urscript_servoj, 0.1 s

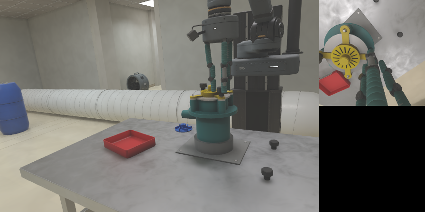R joints -30 42 29 95 -18 66 148, 568 1 992, -1 0 -100, -4 100 1, 33. Torso joints 777. Camera 1204 192 1104, -81 -54 -23, -54 84 -9
servoj([-0.5204, 0.7284, 0.5048, 1.6612, -0.3112, 1.1550, 2.5773])
rq_move(189)
set_torso([0.777])

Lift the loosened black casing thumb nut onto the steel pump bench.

servoj([-0.5126, 0.7174, 0.5023, 1.6656, -0.3113, 1.1528, 2.5203])
rq_move(223)
